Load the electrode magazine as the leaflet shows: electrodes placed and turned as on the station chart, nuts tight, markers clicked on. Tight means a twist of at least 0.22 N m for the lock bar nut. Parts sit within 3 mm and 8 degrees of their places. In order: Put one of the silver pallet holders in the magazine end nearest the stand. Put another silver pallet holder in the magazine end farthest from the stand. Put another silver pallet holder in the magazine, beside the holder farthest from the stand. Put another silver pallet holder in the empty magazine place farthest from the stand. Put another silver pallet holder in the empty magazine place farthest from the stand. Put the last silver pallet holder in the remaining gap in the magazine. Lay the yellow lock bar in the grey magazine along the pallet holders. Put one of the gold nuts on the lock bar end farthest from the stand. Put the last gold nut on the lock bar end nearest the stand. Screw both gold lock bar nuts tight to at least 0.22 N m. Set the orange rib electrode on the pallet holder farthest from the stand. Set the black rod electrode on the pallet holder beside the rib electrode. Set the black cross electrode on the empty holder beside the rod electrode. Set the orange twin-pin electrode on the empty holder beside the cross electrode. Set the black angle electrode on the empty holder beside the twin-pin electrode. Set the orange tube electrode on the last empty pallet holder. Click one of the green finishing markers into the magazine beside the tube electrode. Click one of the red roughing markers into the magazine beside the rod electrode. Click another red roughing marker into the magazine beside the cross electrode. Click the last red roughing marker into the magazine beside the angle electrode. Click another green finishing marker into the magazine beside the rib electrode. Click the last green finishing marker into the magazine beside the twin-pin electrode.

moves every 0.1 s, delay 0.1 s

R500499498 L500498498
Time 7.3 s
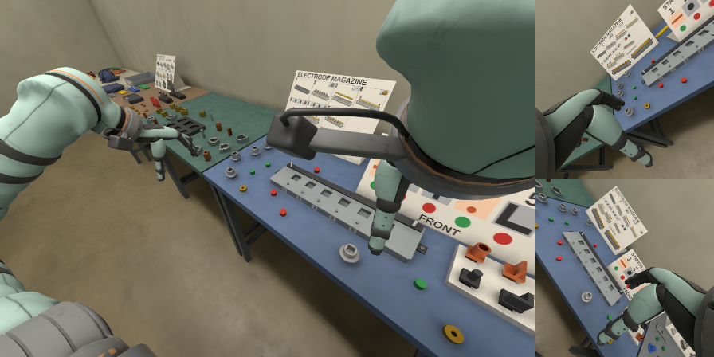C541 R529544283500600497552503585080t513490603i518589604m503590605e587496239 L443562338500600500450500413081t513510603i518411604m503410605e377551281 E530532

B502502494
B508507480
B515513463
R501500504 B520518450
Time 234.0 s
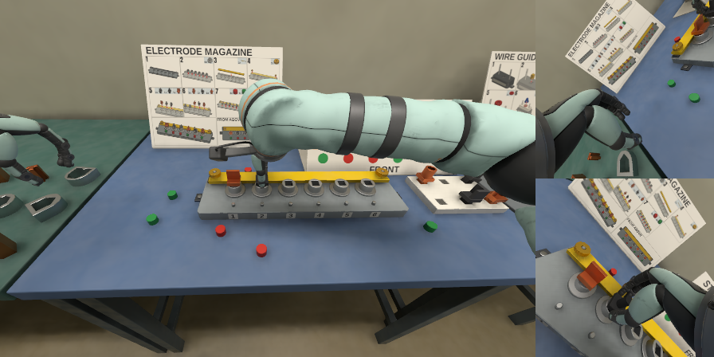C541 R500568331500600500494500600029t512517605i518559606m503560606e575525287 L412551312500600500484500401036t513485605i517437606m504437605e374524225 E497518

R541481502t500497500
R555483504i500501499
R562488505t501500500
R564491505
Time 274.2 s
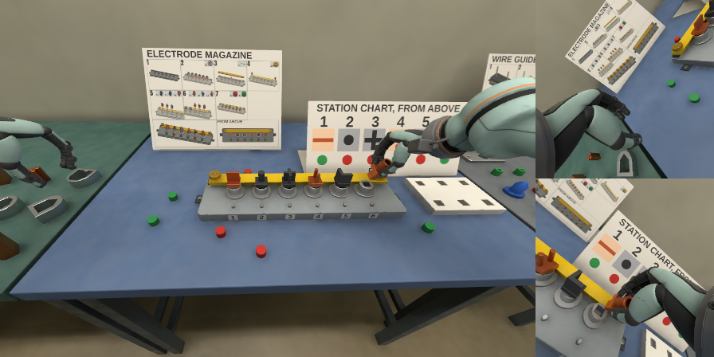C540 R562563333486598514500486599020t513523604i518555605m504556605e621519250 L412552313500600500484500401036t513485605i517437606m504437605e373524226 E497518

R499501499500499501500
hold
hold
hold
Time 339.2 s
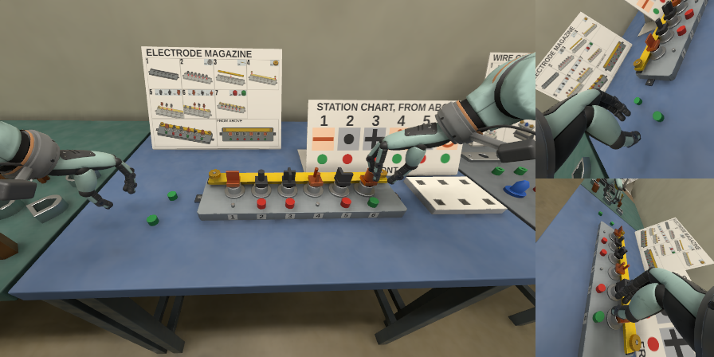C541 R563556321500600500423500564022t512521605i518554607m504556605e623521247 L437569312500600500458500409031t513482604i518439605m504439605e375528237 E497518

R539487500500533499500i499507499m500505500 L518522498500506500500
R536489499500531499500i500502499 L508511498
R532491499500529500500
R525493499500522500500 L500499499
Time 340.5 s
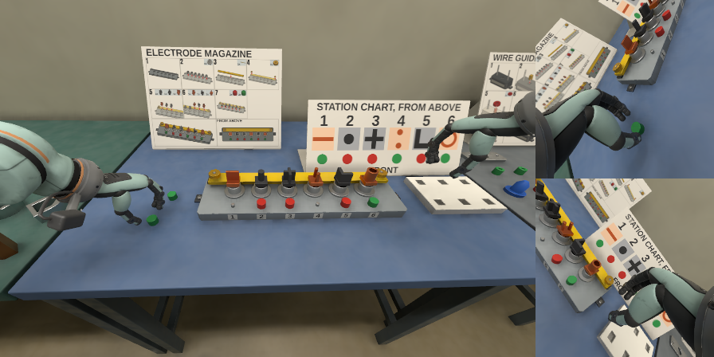C541 R584551321500600500474500597031t512517605i518561605m504561605e628522236 L442577312500600500453500412031t513483604i518439605m504439605e376531241 E497518

L501510499i500504500m500504500
L500507499t500497500i500504500m500504500
L500503499t500497500i500504500m500504500
R500498499 L500501499i500504500m500504500
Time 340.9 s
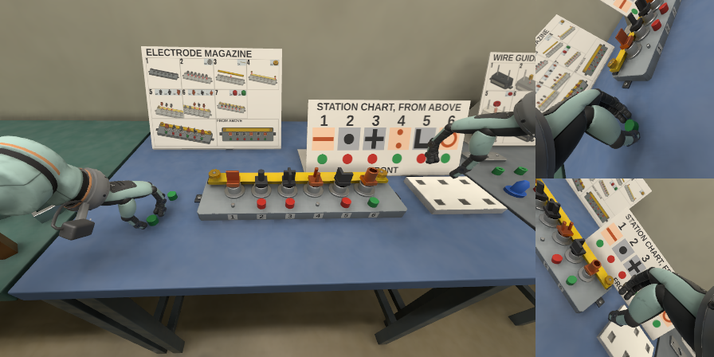C541 R584551321500600500474500597031t512517605i518561605m504561605e628522236 L442581312500600500453500412023t513479604i518443605m504444605e376532241 E497518

Lt500497500i500504500m500504500
Lt500497500i500505500m500504500
Lt500497500i500505500m500504500
Lt500502500i500505500m499500500
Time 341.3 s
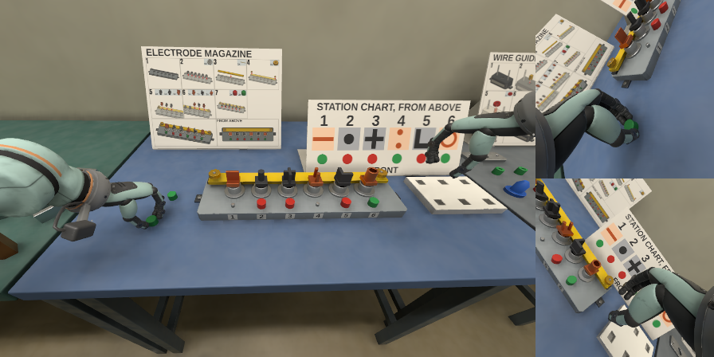C541 R584551321500600500474500597031t512517605i518561605m504561605e628522236 L442581312500600500453500412016t513477604i518449606m504448605e376532241 E497518

Lt500498499i500501499m500500499
Lt500492498i500503498m500501499
Lt501491498m500502499
L501497499500501499500t501493499
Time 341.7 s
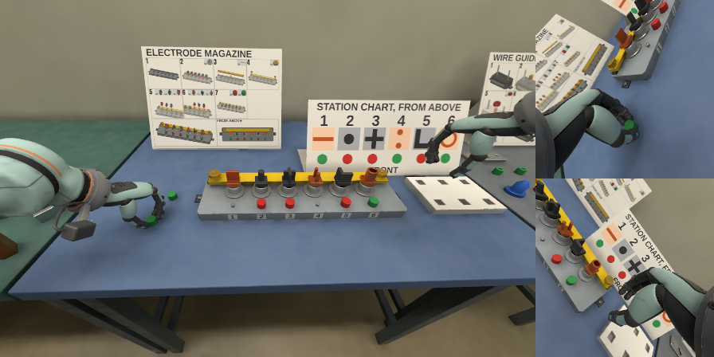C541 R584551321500600500474500597031t512517605i518561605m504561605e628522236 L442581312500600500453500412014t513476604i518450605m504448605e376532241 E497518

L506490500500504499500e503496504
L515482501500509500500i499504499m500503499
L531480503500518501500t500494499
L546481507500526500500
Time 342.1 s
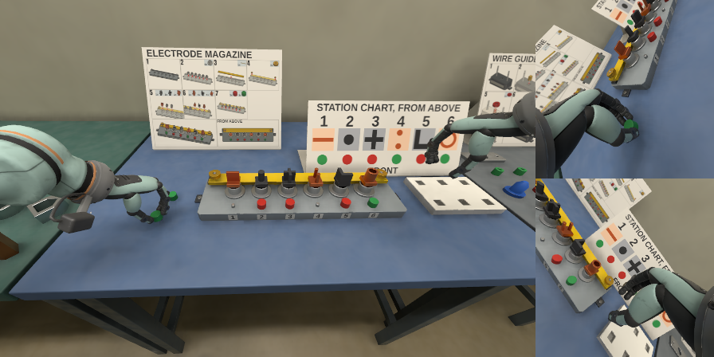C540 R584551321500600500474500597031t512517605i518561605m504561605e628523237 L447577313500600500444500417014t513476604i518449605m503449605e378531244 E497518

L553484508500531500500
L555487508501532500500t500493498
L553491507501531499500t500492498i500505499
L547496505500528499500t500491497i500506498m500503499
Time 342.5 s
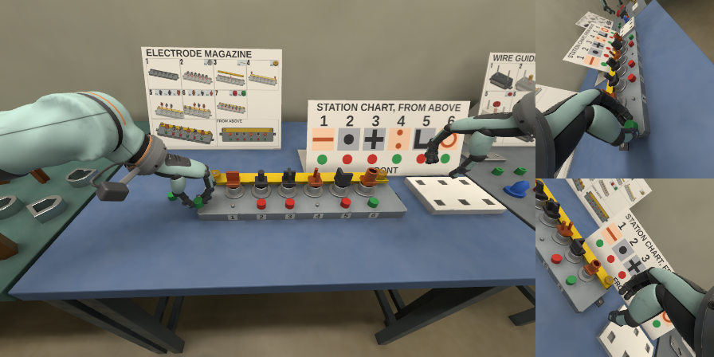C541 R584551321500600500474500597031t512517605i518561605m504561605e628522236 L473571316499600500410499457014t513475604i517449605m503449605e393534265 E497518

L535502503500521499500t500491497
L522506502501513499500t500490497i500507498m501505499
L510504501501506499500
hold
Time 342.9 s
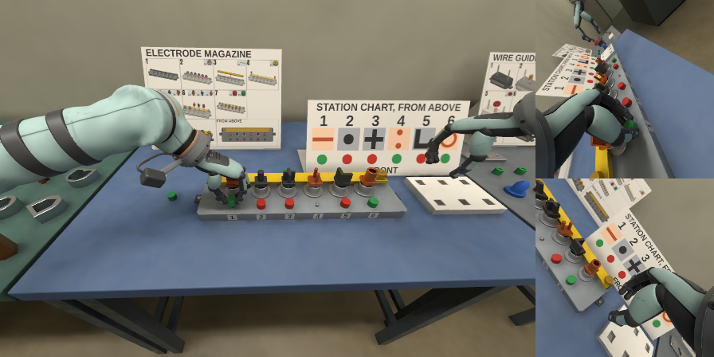C541 R584551321500600500474500597031t512517605i518561605m504561605e628522236 L485573318500600500402500478013t513475604i518451605m504449605e402538273 E497518

Lt500494499i499503499m500504499
Lm500504498
hold
L499499499t500492498
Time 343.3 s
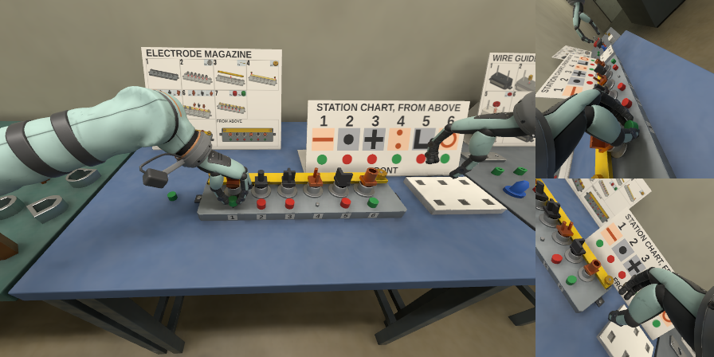C541 R584551321500600500474500597031t512517605i518561605m504561605e628522236 L485573318500600500402500478014t513476604i518450605m504449605e402538273 E497518

L498499499
hold
L498499499
hold
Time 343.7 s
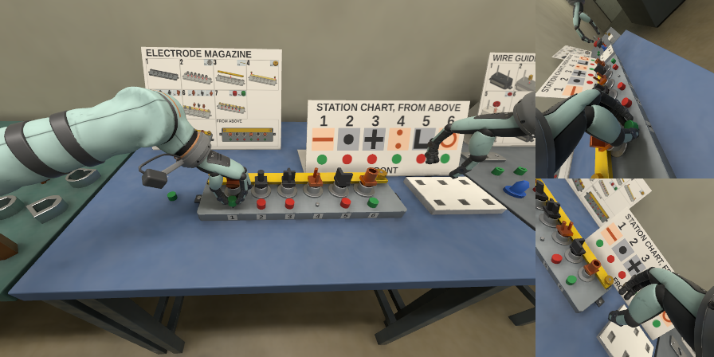C541 R584551321500600500474500597031t512517605i518561605m504561605e628522236 L484573318500600500402500478014t513476604i518450605m504449605e402538273 E497518

hold
hold
L500500499
L500502500
L500503500
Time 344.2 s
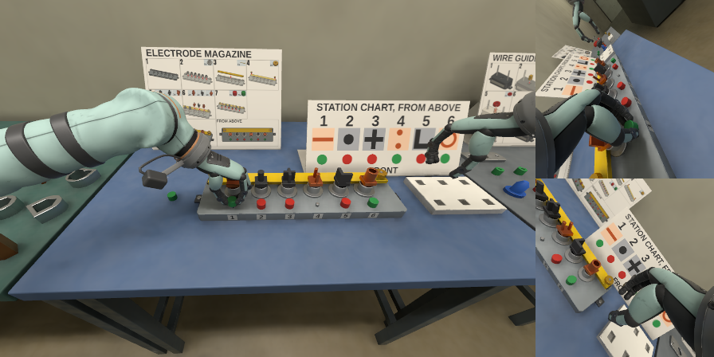C541 R584551321500600500474500597031t512517605i518561605m504561605e628522236 L484574318500600500402500478014t513476604i518450605m504449605e402539273 E497518

L500503499
L500503498e501500501
L500504499t501494498i500502499m500503499
Lt500498500i500501500m500501500
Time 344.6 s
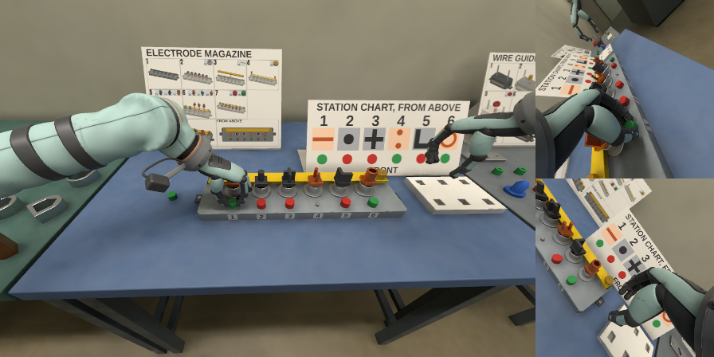C541 R584551321500600500474500597031t512517605i518561605m504561605e628522236 L485575318500600500402500478014t513476604i518450605m504449605e402538273 E497518

Lt499500500i500499500m500499500
L499500499t499501500i500499500m500498500
L499500499t500501500i500498500m500497500
Lt500502500i500497500m500497500
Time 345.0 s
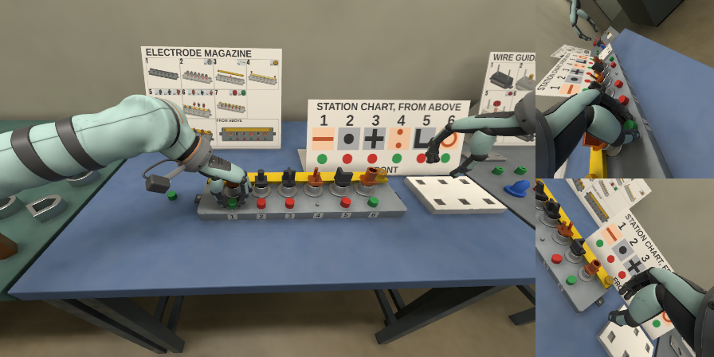C541 R584551321500600500474500597031t512517605i518561605m504561605e628522236 L484576318500600500402500478017t513478604i518449605m504448605e402538273 E497518

Lt500503500i500497500m500497500
hold
Lt500501500i500496500m500497500
Lt500499500
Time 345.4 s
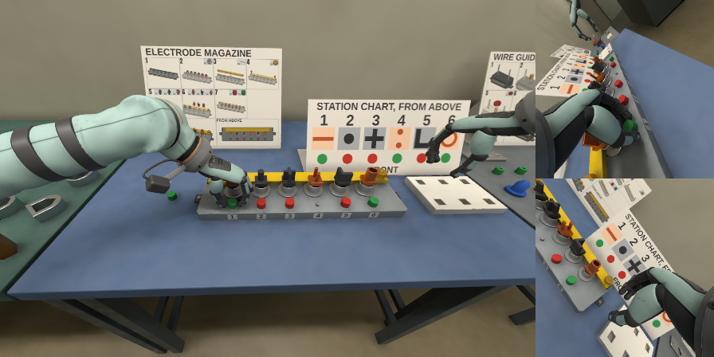C541 R584551321500600500474500597031t512517605i518561605m504561605e628522236 L484575318500600500402500478023t513481604i518445605m503444605e402538273 E497518

L499497499i500497500
L498492499
L497487500t500496500i500502500m500502500
L497489500t500494500i500504500m500504500
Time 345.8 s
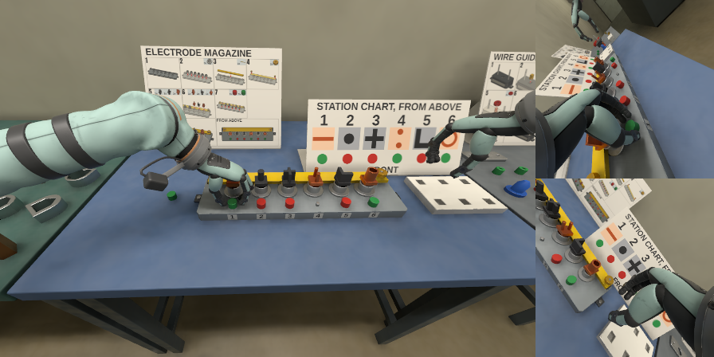C541 R584551321500600500474500597031t512517605i518561605m504561605e628522236 L484573318500600500402500478023t513479605i518443605m503443605e402537273 E497518

L498494499i500504500m500504500
L499497499t500495500i500504500m500505500
Lt500496500i500504500m500504500
Lt500496500i500504500m500505500
